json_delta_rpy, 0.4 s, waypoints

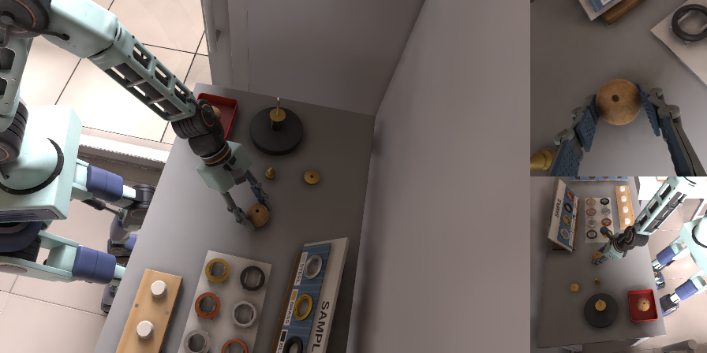R 531 -111 34, 41 -37 -83, -66 -75 1, 52. Camera 512 -493 952, 5 46 -89, 100 -6 2

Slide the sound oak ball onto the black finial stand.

{"arm": {"position": {"x": 3.5, "y": 106.1, "z": 109.7}, "rotation": {"roll": -0.1, "pitch": -0.2, "yaw": 13.0}, "grip": 0.33}}
